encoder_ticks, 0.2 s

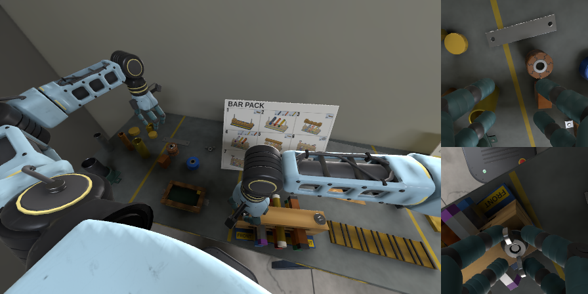R joints 96 10 -97 119 92 -82 30, 277 42 134, 0 0 -100, 20 98 0, 13, tips 19 -16 131, 19 14 131, -19 17 132, -19 -14 131. L joints 67 91 -62 97 91 -95 96, 401 511 180, 0 0 -100, 1 -100 0, 38, tips 19 27 131, 19 -26 131, -19 -27 131, -19 27 132. Torso joints 733. Base. Head 29 50. Camera 121 40 579, 57 31 -76, 48 -88 0
3138,2160,946,3402,3095,1115,2393,13,19,-16,131,19,14,131,-19,17,132,-19,-14,131,2808,3084,1346,3148,3081,971,3141,38,19,27,131,19,-26,131,-19,-27,131,-19,27,132,733,0,0,2048,2377,2613

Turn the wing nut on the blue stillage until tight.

3144,2157,942,3399,3101,1120,2479,10,19,-12,130,19,13,131,-19,12,130,-19,-14,132,2809,3084,1347,3148,3081,969,3141,38,19,28,131,19,-27,131,-19,-27,131,-19,27,132,732,0,0,2048,2377,2613
